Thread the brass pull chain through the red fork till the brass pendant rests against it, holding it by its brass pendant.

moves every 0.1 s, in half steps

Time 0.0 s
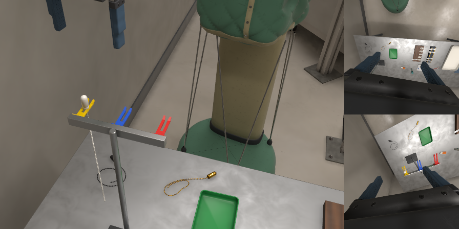C543 R464583390500600500589500455110e423547509 L564572422500600500589500455110e684520463

R498498504 L498498504
R503504506 L498496504
R508512506500502500500
R518530510500504500500
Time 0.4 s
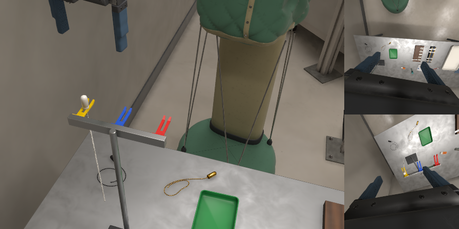C543 R466585390500600500589500454110e423547509 L564572422500600500589500455110e684520463

R531550515500508500500
R543568520500510500500
R550576521499510499493e496528484
R556586524499512499500e499528482
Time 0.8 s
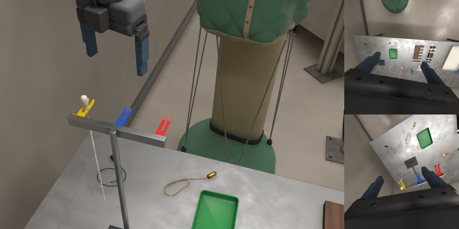C543 R475601394500600500585500448103e421551509 L564572422500600500589500455110e684520463

R559586524500514500486e502530479
R559586524500512500500e505534473
R560584523500512500485e507534472
R559584524499512499500e508534471
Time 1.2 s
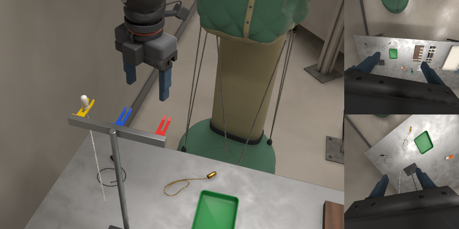C543 R489621398499600500580501440074e420556506 L564572422500600500589500455110e684520463

R559586524500512497486e511536468
R554582523501512499500e515534467
R557584523500512500486e518536464
R557586523500512500500e520538462
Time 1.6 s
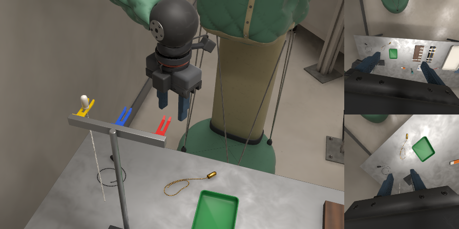C543 R501640403500600500574500433046e423561501 L564572422500600500589500455110e684520463

R557586523499512499485e521540461
R556588524499512499500e524538461
R552586523500512500500e525542460
R550588521500512500500e527548458
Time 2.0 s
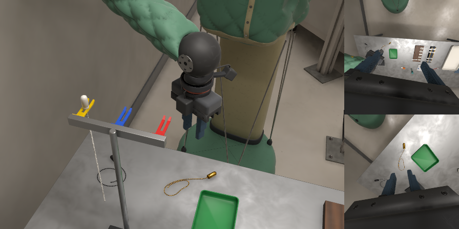C543 R513660408500600501567501426031e427567494 L564572422500600500589500455110e684520463

R550590521499512499500e527552458
R548590518499512499500e528550460
R542588518500512500500
R536584515500512500500
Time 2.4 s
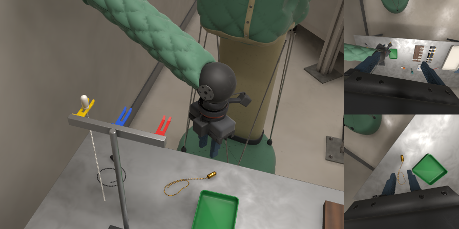C543 R524681411500600501560501420031e433576487 L564572422500600500589500455110e684520462

R529576514500510500500
R518556510499506499500
R510538507499504499500
R504520504
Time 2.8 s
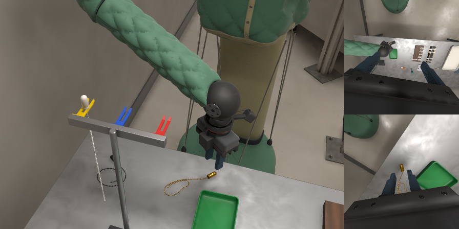C543 R527693413500600500556500417031e436584483 L564572422500600500589500455110e684520462

R501506504500502500500
R500500503
Re510502493
hold
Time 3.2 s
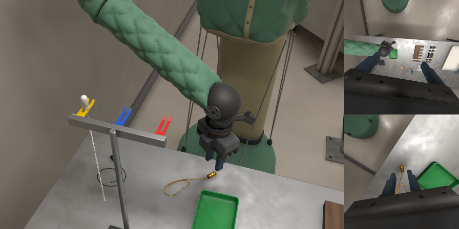C543 R527693413500600500555500417031e437584482 L564572422500600500590500455110e684520463

hold
hold
hold
hold
R500494506
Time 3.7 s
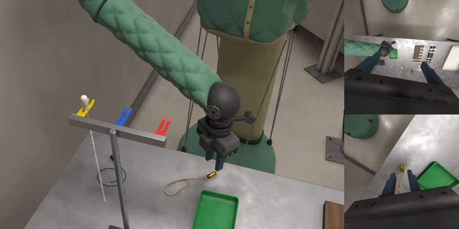C543 R527693413500600500555500417031e437583482 L564572422500600500589500455110e684520463

hold
R498496504
hold
hold
R499508501
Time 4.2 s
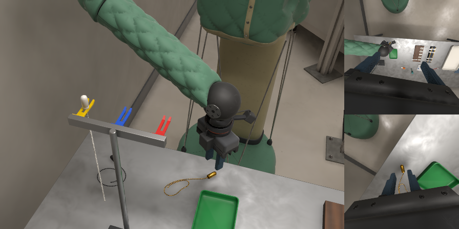C543 R527693413500600500555500417031e436583483 L564572422500600500589500455110e684520463

R499522501
R499536501
R499544501
R500540503
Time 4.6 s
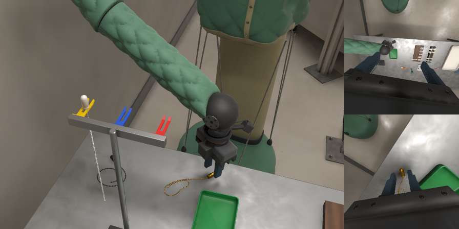C543 R527702413500600501555500417031e437588481 L564572422500600500589500455110e684520463

R500528503
R500516503
R500508503
R500504503
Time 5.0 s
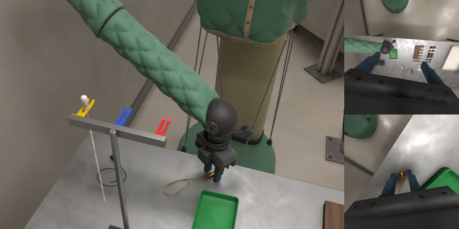C543 R527706413500600500555500417031e438591480 L564572422500600500589500455110e684520463

hold
hold
R500498503500500500469
hold
hold
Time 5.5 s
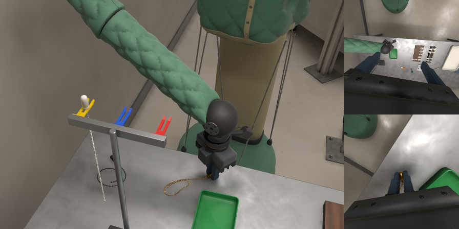C543 R527706413500600500555500417011e438591480 L564572422500600500589500455110e684520463

hold
hold
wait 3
R497486503
R499474501500504500500
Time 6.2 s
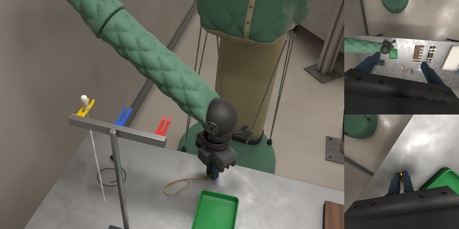C543 R527705413500600501555500417010e437591480 L564572422500600500589500455110e684520463

R501466501500512497500
R503464500502522496500
R501462499503530494500
R500460497503534494500
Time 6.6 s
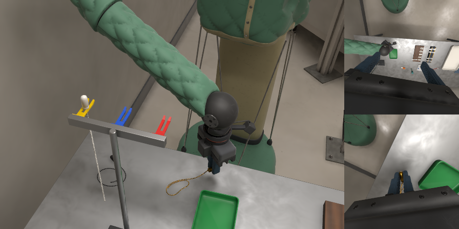C543 R528698413503600501542500409010e436588482 L564572422500600500589500455110e684520463

R500460497503536492500e494492505
R502460496502536490500
R502460496500536492500
R500458497500536492500
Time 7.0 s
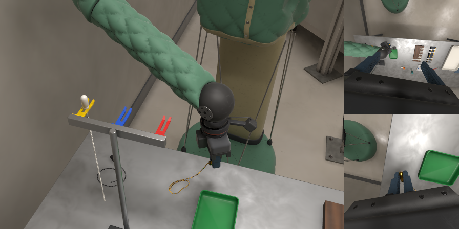C543 R528690411509600501515500401010e433584484 L564572422500600500589500455110e684520463

R499458499502536490500
R497458497500536489500
R499458496498536489500
R499456496498536489500
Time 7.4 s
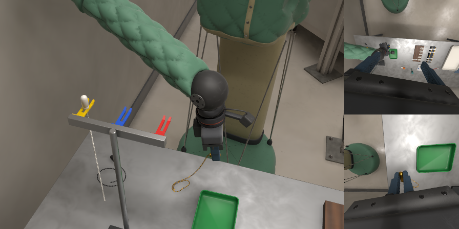C543 R528682410517598498488500401010e429581488 L564572422500600500589500455110e684520463

R497456497498534489500
R497456497498534489500e490484512
R497454497495536489500
R496454496495536489500
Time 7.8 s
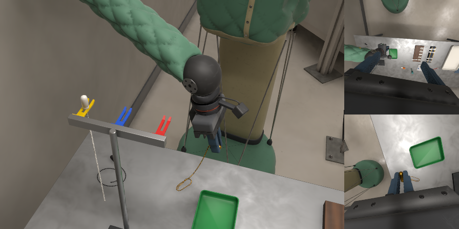C543 R527672408524597490462500408010e425574493 L564572422500600500589500455110e684520462

R496456496495534489500
R494454497492532488500
R493452496490534490500
R494452497492534488500
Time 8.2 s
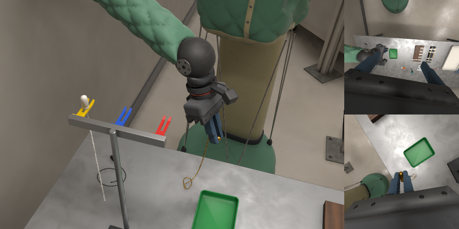C543 R526663407528593478439500421010e422568498 L564572422500600500589500455110e684520462

R494452497489534488500
R492452497488534490500e499464520
R492450497488534490500e502458520
R493452498486532491500
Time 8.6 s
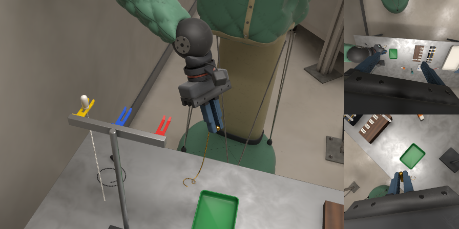C543 R525653406528589463421500439010e421558504 L564572422500600500589500455110e684520463

R490450495483532491500
R489452497483532491500
R489450497483532491500
R489448497482532492500
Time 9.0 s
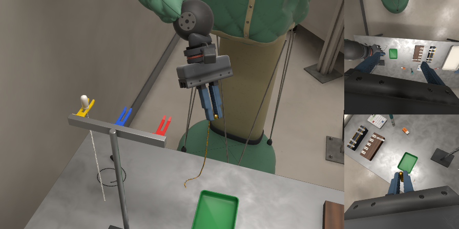C543 R523642404523581446408500461010e421549510 L564572422500600500589500455110e684520462

R487450495480532494500e504484507
R487448495479530495500
R487448495480530497500
R486448494479530498500
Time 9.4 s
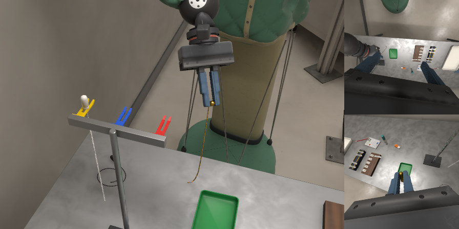C543 R520631402512571431401500483010e421546513 L564572422500600500589500455110e684520462

R485450492476530498500e506502492
R483450491476528498500e510500490
R482450490476528501500e512502486
R481452488476528504500e516502482
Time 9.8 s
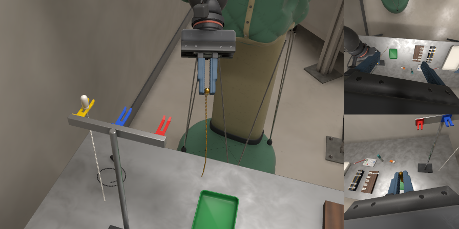C543 R517621400496558418400500505010e422544512 L564572422500600500589500455110e684520462

R478454485474528505500e522500477
R475456482473526506500e521502475
R472460479473526506500e523504472
R470466476471526508500e528506468
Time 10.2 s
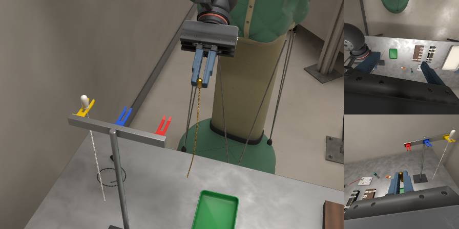C543 R512612395477540412403500525010e427543509 L564572422500600500589500455110e684520462

R468470472471524510500e529510464
R470476471473522512500e532512461
R468480469473522512500e535516459
R468484469473522512500e537520454
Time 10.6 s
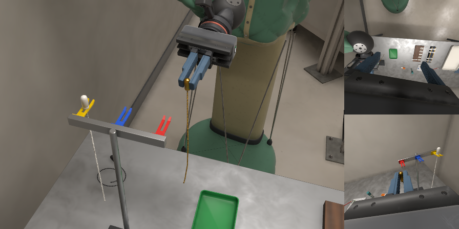C543 R505607387459519411409500542010e433544503 L564572422500600500589500455110e684520462

R470490471474520513500e537522454
R475494474477516513500e537522457
R482496481484510509500
R488494487493506504500
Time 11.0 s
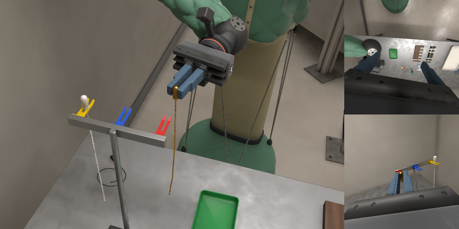C543 R500606381448501415415500552010e439546496 L564572422500600500589500455110e684520462

R492496497
hold
hold
hold
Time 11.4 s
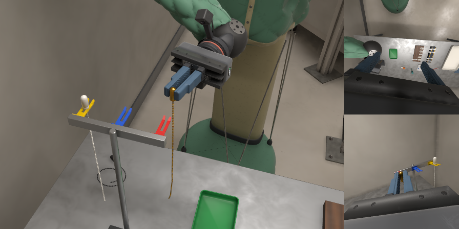C543 R499606380447500415415500553010e440546496 L564572423500600500589500455110e684520463

hold
R499498501
hold
hold
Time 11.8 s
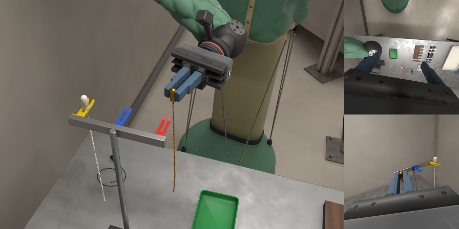C543 R499606380447500415415500553010e440547496 L564572422500600500589500455110e684520462

hold
hold
hold
R500496503
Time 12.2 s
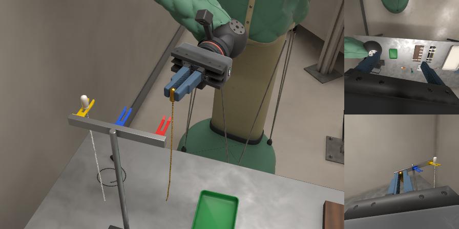C543 R499606380447500415415500553010e440547496 L564572422500600500589500455110e684520462

hold
hold
hold
hold
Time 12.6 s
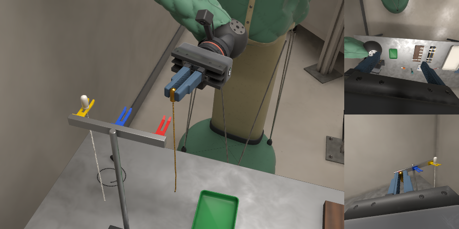C543 R499606380447500415415500553010e440547496 L564572422500600500589500455110e684520462

R497498500499500501500
R497498494
R495498486494500503500
R492498477493500504500
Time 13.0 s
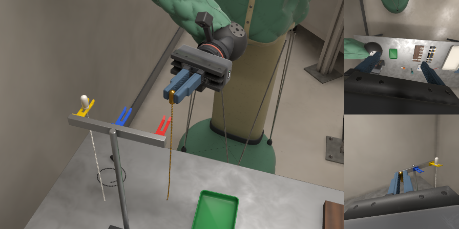C543 R499606378447498415415500553010e440547495 L564572422500600500589500455110e684520462

R488500473491500505500e515520478
R488498473491500505500e516518479
R489498477493500504500e513520479
R492498480494500503500e512520481
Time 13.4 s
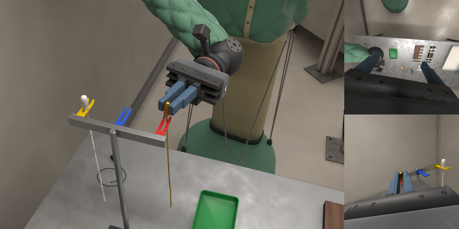C543 R496607371447491416415500553010e443550492 L564572422500600500589500455110e684520463

R493498484
R493502487
R495504491
R496506496
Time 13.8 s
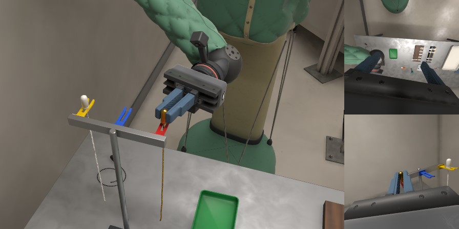C543 R495608367447490416415500553010e444552490 L564572422500600500589500455110e684520463

R497506500
R499504501
Re509508489
R498498504
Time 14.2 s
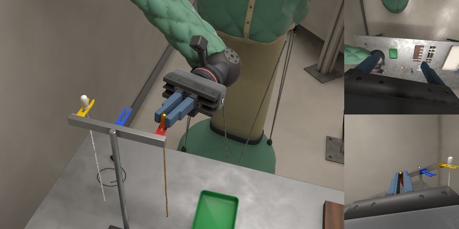C543 R495609366447490416415500553010e444552489 L564572422500600500589500455110e684520463

hold
hold
hold
hold
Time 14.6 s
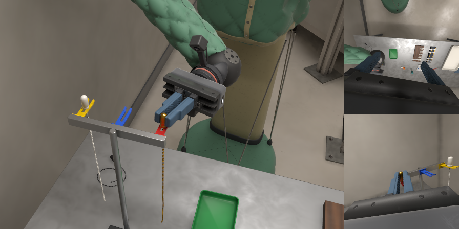C543 R495609366447490416415500553010e444552489 L564572422500600500589500455110e684520462

hold
hold
hold
hold
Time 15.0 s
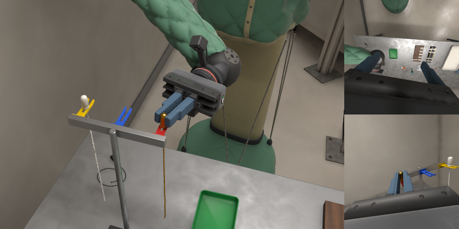C543 R495609366447490416415500553010e444552489 L564572422500600500589500455110e684520462

hold
hold
hold
hold
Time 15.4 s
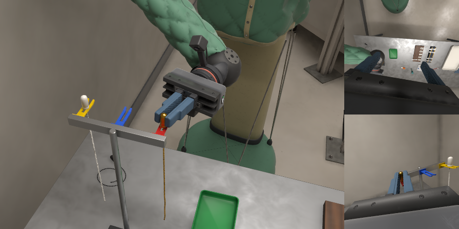C543 R495609366447490416415500553010e444552489 L564572422500600500589500455110e684520462

hold
hold
R498498504500500500526
hold
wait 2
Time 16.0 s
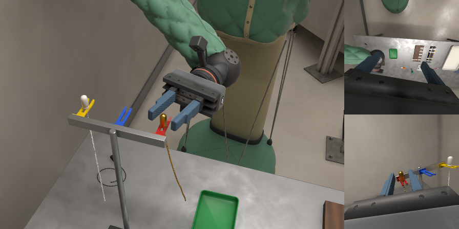C543 R495609366447490416415500553036e444552489 L564572422500600500589500455110e684520462

R503496509
R507496513
R513494526
R523490539
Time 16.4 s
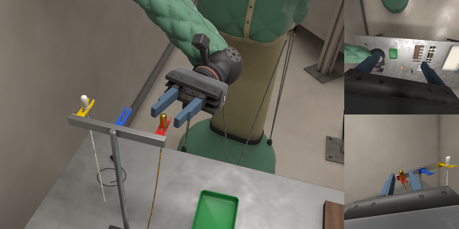C543 R497609369447490416415500553036e444551490 L564572422500600500589500455110e684520463

R531482553e508490500
R540474566e513480505
R542470568500500500540e513478505
R536470559500500500540e531460507
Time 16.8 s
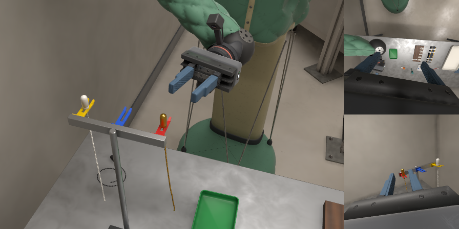C543 R505605382447490416415500553036e445546493 L564572422500600500589500455110e684520463

R524474543499500499540e541454505
R513486523500502500540e527478499
R504494510500502500540e510502493
R498496504500500500534
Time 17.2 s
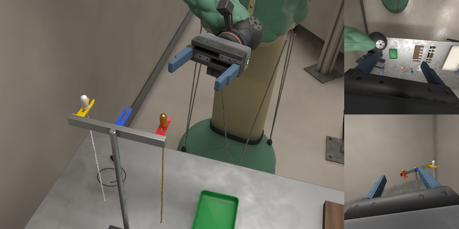C543 R509602388447490416415500553098e450538495 L564572422500600500589500455110e684520462

hold
hold
hold
hold
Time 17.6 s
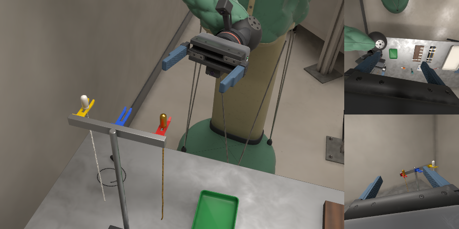C543 R508602388447490416415500553110e450538495 L564572422500600500589500455110e684520463

hold
hold
hold
hold
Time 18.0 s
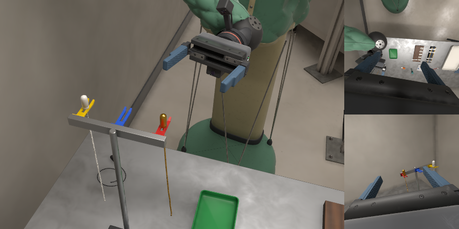C543 R509602388447490416415500553110e450538495 L564572422500600500589500455110e684520462

hold
hold
hold
hold
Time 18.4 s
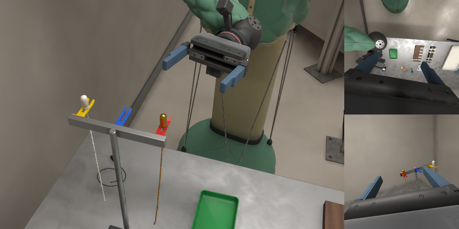C543 R508601388447490416415500553110e450538495 L564572422500600500589500455110e684520463

hold
hold
hold
hold
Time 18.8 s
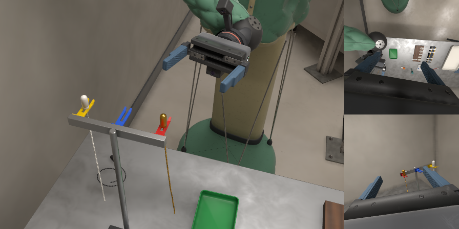C543 R508602388447490416415500553110e450538495 L564572422500600500589500455110e684520462

hold
hold
hold
hold
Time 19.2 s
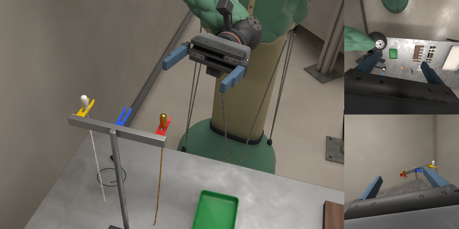C543 R508602388447490416415500553110e450538495 L564572422500600500589500455110e684520462

hold
hold
hold
hold
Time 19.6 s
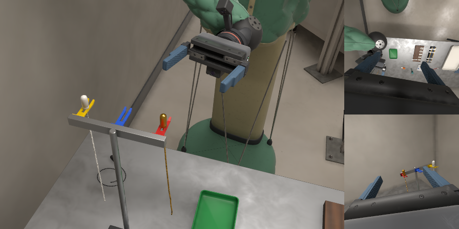C543 R508602388447490416415500553110e450538495 L564572422500600500589500455110e684520462

hold
hold
hold
hold
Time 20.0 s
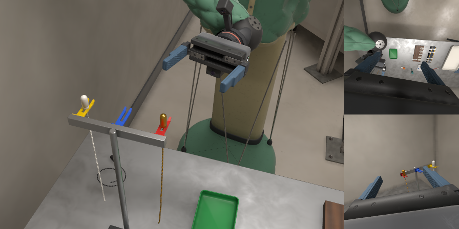C543 R508602388447490416415500553110e450538495 L564572422500600500589500455110e684520462

hold
hold
hold
hold
